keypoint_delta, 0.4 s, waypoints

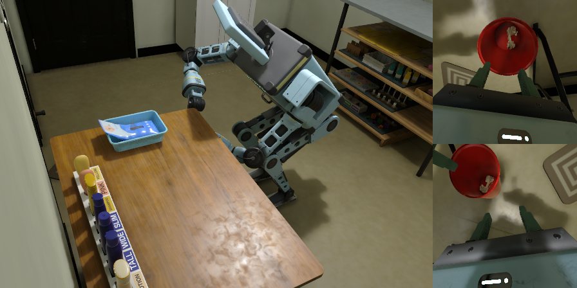R -76 1224 1545, -24 91 -35, -84 -1 55, 60. L -70 1246 1342, -15 99 0, -3 0 -100, 60. Base. Camera 1598, 5 62 78, 100 -7 0

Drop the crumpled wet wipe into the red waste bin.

L500498501504499499504500499 B500500500
